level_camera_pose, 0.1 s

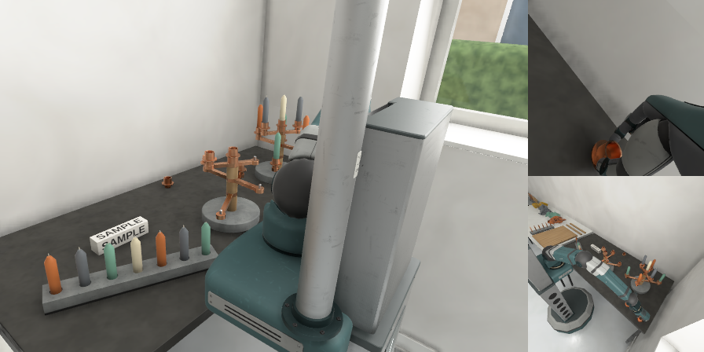R 391 540 1308, 0 100 0, 41 0 91, 12, tips 15 27 124, 15 65 125, 7 43 66. Base. Camera 1342, 3 40 92, 100 -7 0
R598635577500600500541500591012t500500500i500500500m500500500 B500500500

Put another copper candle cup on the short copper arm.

R590628572500600500539501592000t501508498i501493498m500501499
